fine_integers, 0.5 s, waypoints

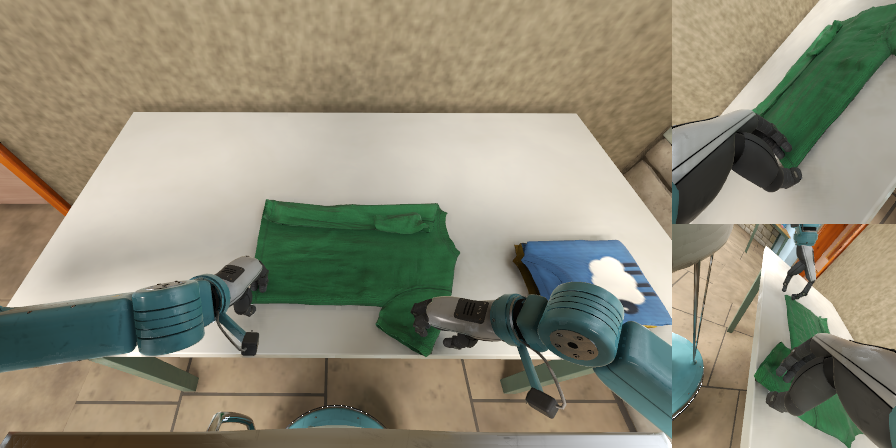R 285 -171 831, 0 0 -100, 51 86 0, 26, tips 15 26 124, 21 67 125, 4 68 125. L 352 148 830, 0 -1 -100, -98 21 0, 27, tips 15 -26 124, 21 -68 125, 4 -67 125. Base. Head 0 54. Camera 138 0 1361, 58 0 -81, 0 -100 0
28519,-17073,83056,8212,30294,10,2632,1541,2607,12435,2094,6724,12522,426,6755,12510,35249,14800,82997,19693,-24472,98,2654,1547,-2609,12421,2081,-6783,12545,390,-6742,12522,0,0,0,10,9503

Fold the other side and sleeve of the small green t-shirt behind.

28565,-17066,81499,8221,30296,7,2618,1552,2557,12412,2095,6706,12518,441,6801,12525,35274,14824,81406,19685,-24488,85,2661,1534,-2534,12475,2051,-6813,12566,393,-6736,12525,-13,10,1,9,9500
